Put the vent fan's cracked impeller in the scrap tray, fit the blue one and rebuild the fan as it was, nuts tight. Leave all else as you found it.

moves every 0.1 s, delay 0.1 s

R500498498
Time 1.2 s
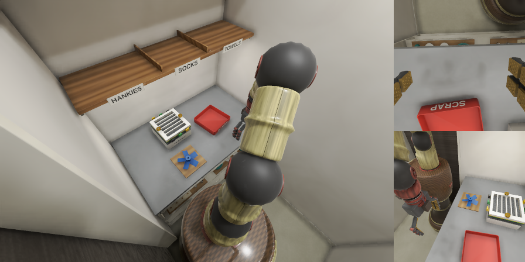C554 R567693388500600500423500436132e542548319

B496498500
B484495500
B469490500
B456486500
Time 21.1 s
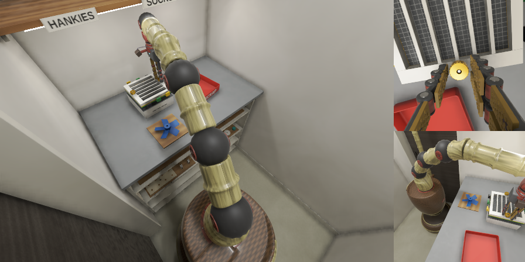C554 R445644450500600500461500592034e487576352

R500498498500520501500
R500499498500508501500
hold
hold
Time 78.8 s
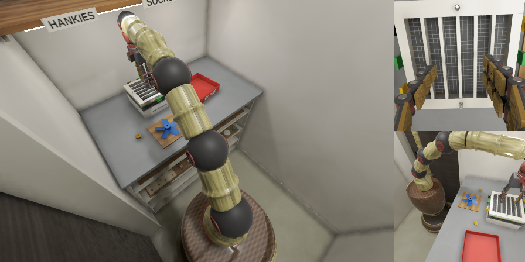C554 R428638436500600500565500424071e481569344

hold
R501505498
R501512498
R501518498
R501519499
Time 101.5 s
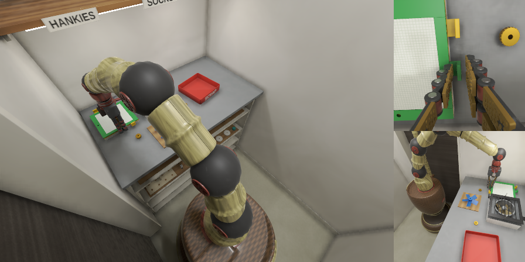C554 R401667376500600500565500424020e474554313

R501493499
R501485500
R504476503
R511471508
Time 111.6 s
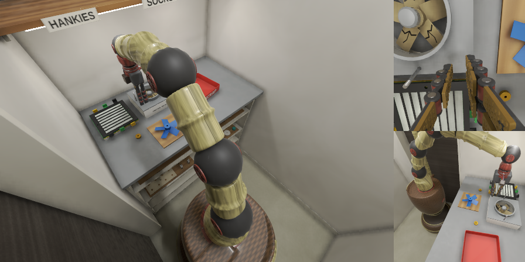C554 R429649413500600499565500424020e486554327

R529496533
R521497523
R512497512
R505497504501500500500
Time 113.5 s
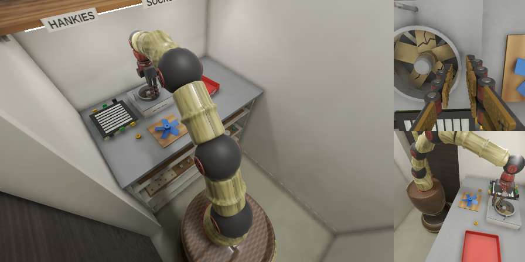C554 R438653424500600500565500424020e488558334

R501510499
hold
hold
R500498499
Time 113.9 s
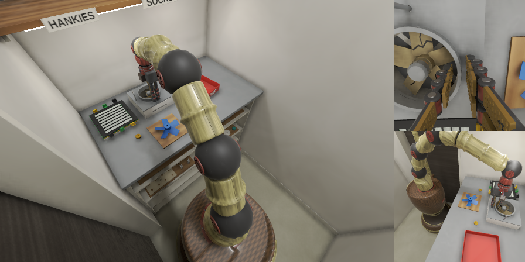C554 R438657424500600500565500424020e488559334

hold
hold
R501498499500500500480
R501498499
hold
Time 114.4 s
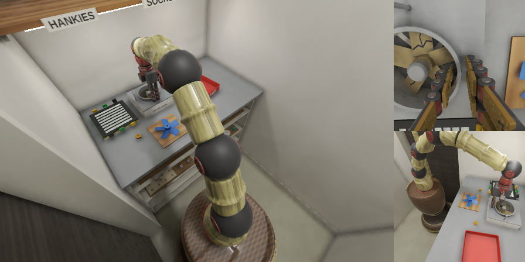C554 R438657424500600500565500424020e488559334

hold
hold
hold
hold
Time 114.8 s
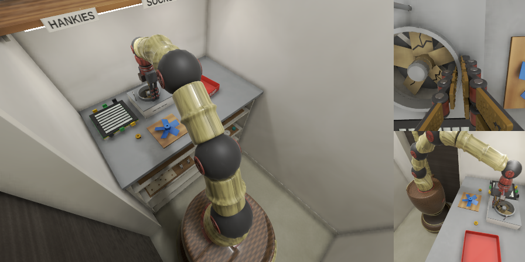C554 R438657424500600500565500424006e488559334

hold
hold
hold
R501493499
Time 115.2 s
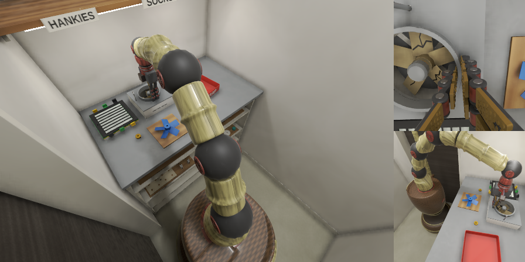C554 R438657424500600500565500424005e488559334

R501483499
R500470499
R500461499
R500459499
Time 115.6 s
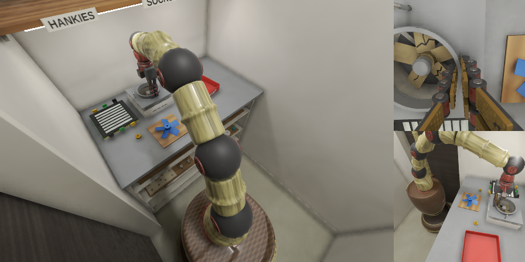C554 R438648423500600500565500424005e489557333

R501464499
R501474499
R501484499
R497491496
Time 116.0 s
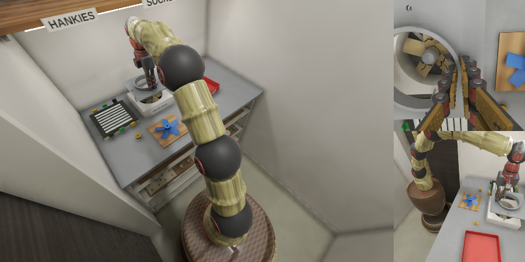C554 R438637424500600500565500424005e489555332

R490495491
R480497482
R470498473
R461498466
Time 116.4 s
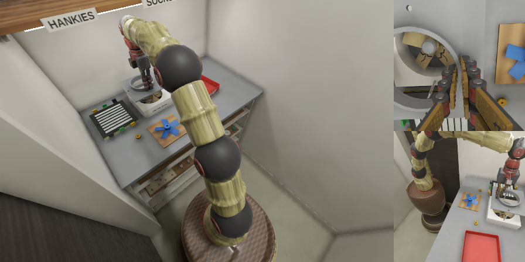C554 R431637417500600500565500424005e487554328

R456498462
R455498461
R455498461
R456498462
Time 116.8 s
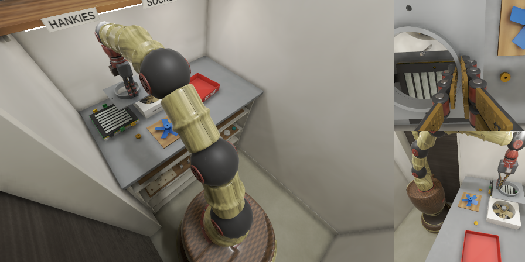C554 R413637403501600500565500424005e480553322

R456500462
R461509466
R468524473
R479538482
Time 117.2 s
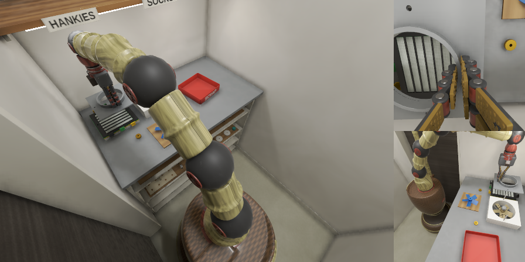C554 R397641390501600500565500424005e473555318

R487545489
R494543494
R498536497
R501526499
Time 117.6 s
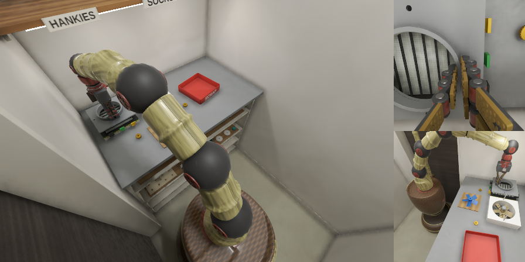C554 R393659386500600500565499424005e469559319

R502517500
R502509500
hold
hold
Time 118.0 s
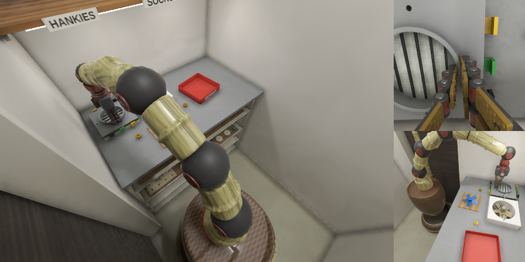C554 R393664386500600500565500424005e468560319

hold
R501499500500500500536
hold
hold
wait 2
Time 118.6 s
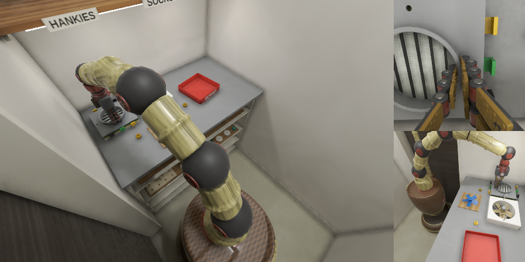C554 R392665386500600500565500424011e468561320

hold
hold
hold
hold
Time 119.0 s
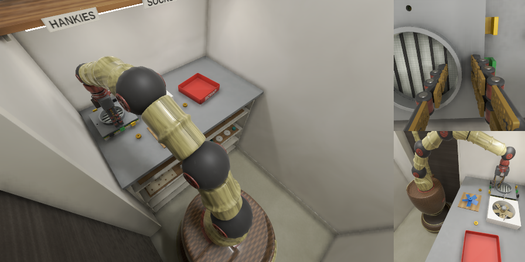C554 R392665386500600500565500424042e468561320

hold
R501496500
R501488500
R502479501500502500500
R507469507500510500500
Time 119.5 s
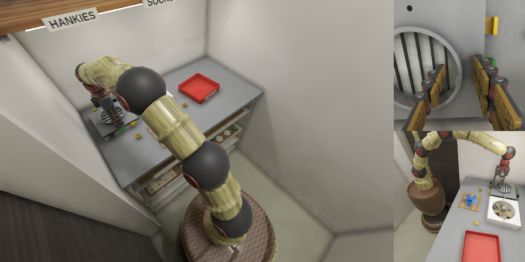C554 R392662386500600500565500424042e468560319

R513465514500521500500
R519464524500534500500
R523466530500543500500
R525468533500547500500
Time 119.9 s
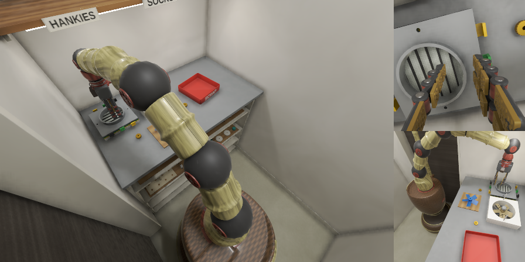C554 R397649393500600500535500406042e472557321

R526470533500548500500
R526477533500548500500
R526485534500548500500
R526494534500548500500
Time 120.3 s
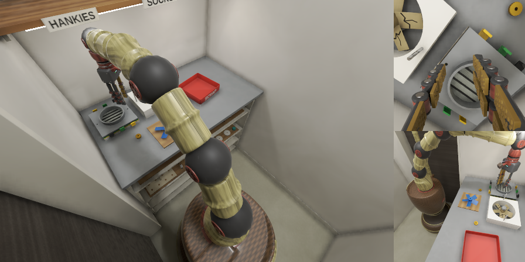C554 R407639406500600500470500405042e476558327

R526497534501548500500
R525498533501548500500
R525498533500548500500
R525500533500548500500
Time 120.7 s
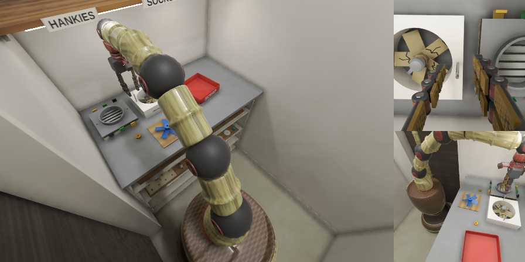C554 R417638420500600500417500444042e479562335

R525503533501546500500
R522513528501540500500
R518522522501533500500
R512524514500523500500
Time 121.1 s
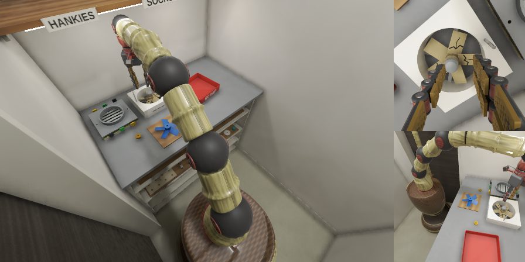C554 R426642432500600500400500501042e481568342

R507518508500514500500
R503508503501506500500
R502502500
hold
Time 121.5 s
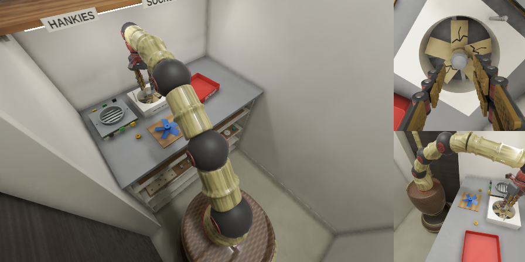C554 R428649436500600500402500519042e481570344

hold
hold
R501500499500507500500
R501501498500515500500
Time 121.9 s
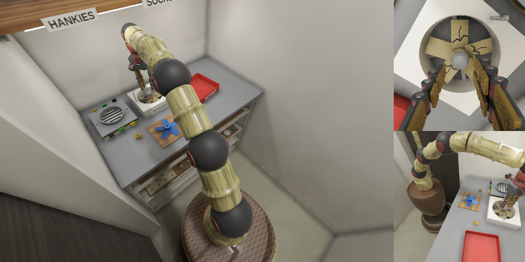C554 R428648436500600500402500520042e481570344

R501504497500525500500
R500506497500532501500
R500507498500538501500
R500507498500541501500
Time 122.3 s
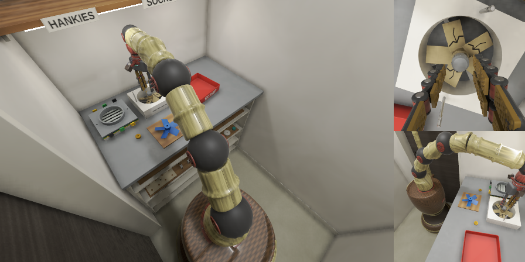C554 R428651435500600500416500554042e481570344

R501508498500542500500
R501508499500542500500
R500507499500537500500
R500507499500530501500
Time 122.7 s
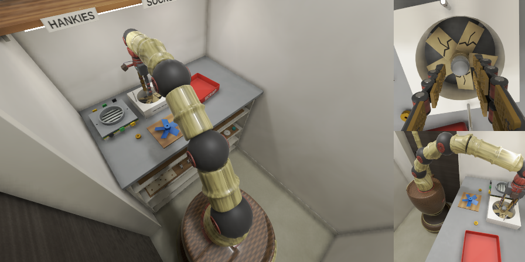C554 R428655435500600500459500591042e481571344

R501507498500519500500
R502506499500510500500
hold
R500500499
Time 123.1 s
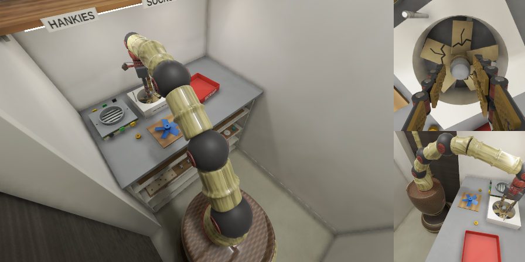C554 R429658435500600500482500598042e481572345

R500498499
hold
hold
R501498499500500500477
R500498499
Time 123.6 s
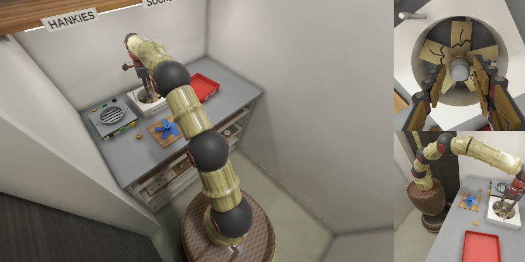C554 R428658435500600500482500598042e481572345

R500498499501499501500
hold
R501498499500498500500
R501498499500495500500
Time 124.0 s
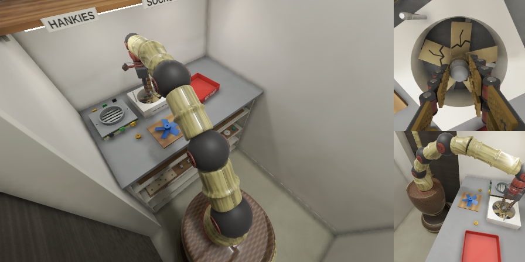C554 R428658435500600500481500598029e481571344

R501498499500482500500
R501498499500468500500
R501498499500454499500
R501498499500445500500
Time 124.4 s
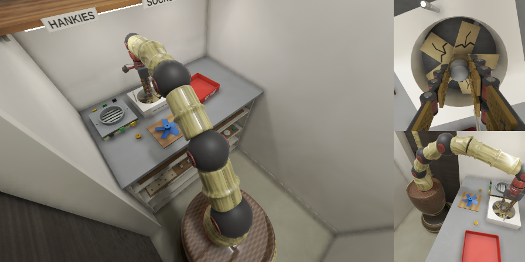C554 R428658435500600500445500583027e481571344

R501498499500441500500
R501497499500440499500
R501497499501440499500
R500497499501440499500
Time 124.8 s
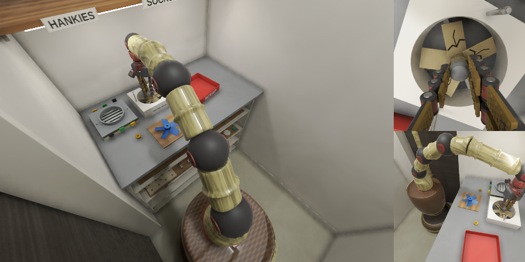C554 R428658435499600500403499526027e481571344

R500497499501440499500
R500497499500440499500
R500497499501440499500
R500497499501440499500
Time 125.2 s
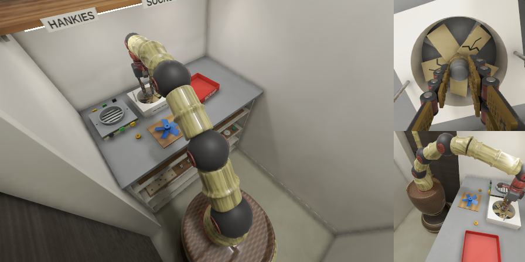C554 R428658435499600500422499438027e481571344

R500497499501440499500
R500497499501440499500
R500497499501440500500
R500497499502441500500
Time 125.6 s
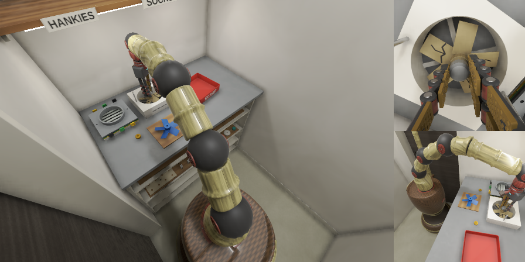C554 R428658435499600499493499400027e481572345

R500497499502441500500
R499497498502440500500
R500497498502440500500
R500497498502443500500
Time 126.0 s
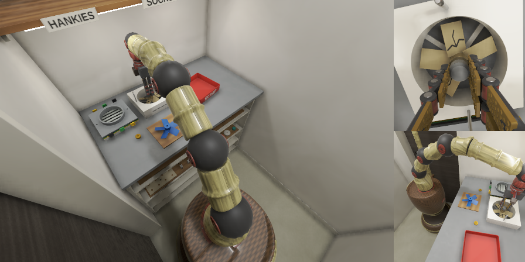C554 R428658435500600499569499428027e480572345

R500497498502456501500
R500497498501469501500
R500497498501478501500
R500497498501480501500
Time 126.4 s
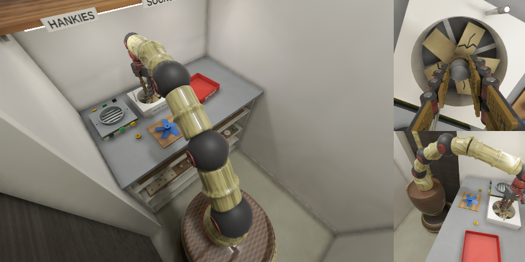C554 R428658435501600500595499469027e481572344

R500497498501481501500
R500497498501479501500
R500497498501472501500
R500497498500467501500
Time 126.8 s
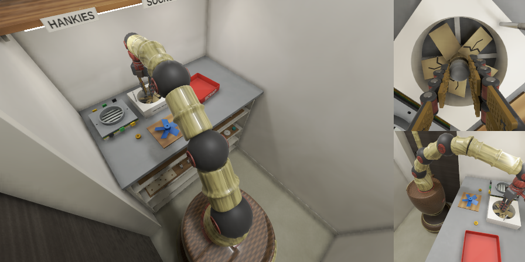C554 R428658435501600500600499501027e481572344

R500497498500476501500
hold
hold
R500497498500500501500
